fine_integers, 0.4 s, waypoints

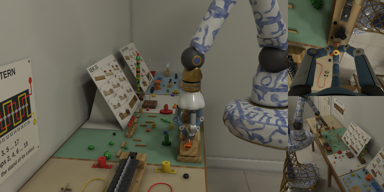R 354 187 98, 1 -3 -100, -96 28 -1, 12, tips 0 -14 146, 13 7 145, -12 6 145. Base. Camera 349 1173 503, 15 -95 -27, -99 -16 -1
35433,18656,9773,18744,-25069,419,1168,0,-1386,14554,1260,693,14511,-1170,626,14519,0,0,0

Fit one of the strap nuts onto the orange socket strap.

35388,18535,8796,18755,-25093,417,0,0,-19,13857,-493,-276,13438,540,-529,13335,-3,33,-1
